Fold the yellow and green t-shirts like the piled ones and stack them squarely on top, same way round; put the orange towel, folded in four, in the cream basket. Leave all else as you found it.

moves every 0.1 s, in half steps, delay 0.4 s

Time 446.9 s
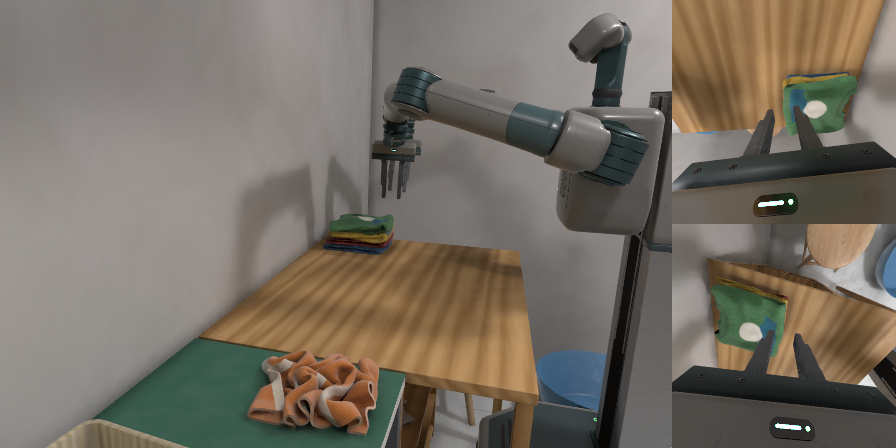C515 R554581672490598482598506479036e638508720 L546581644501598520402497519036e548501545

hold
B500502500
B498508500
R500498496 B496518499
B493528499
B491537499
B489545500
B488552499
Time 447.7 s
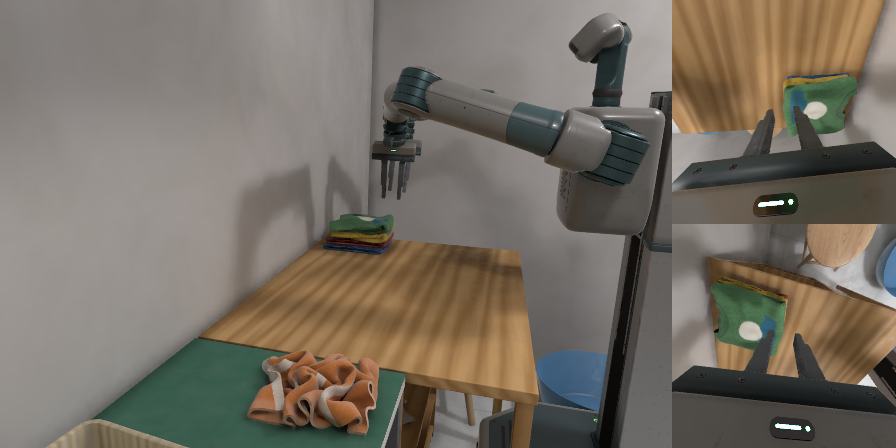C515 R554581671490598482598506479036e638508719 L546581642501598520402497520036e548501544

B487558499
B486562499
B485566499
B484568499
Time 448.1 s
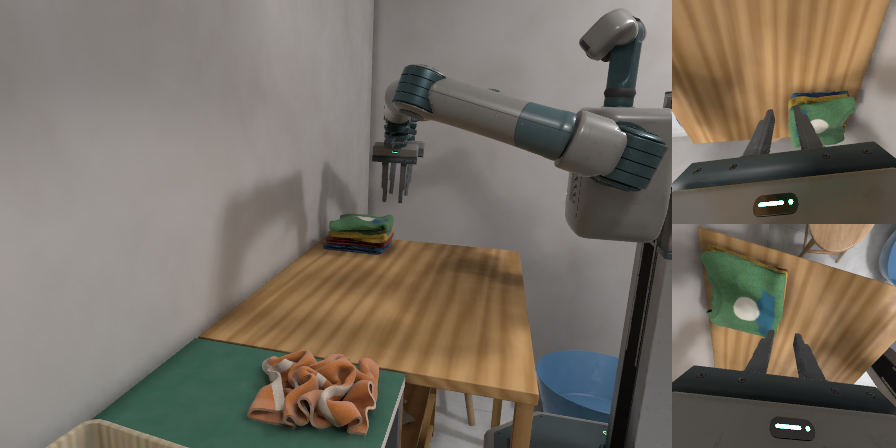C515 R553581653490598482598506479036e637508704 L545581625501598520402496520036e547501529

B484569499
B484568499
B485566499
B486563499
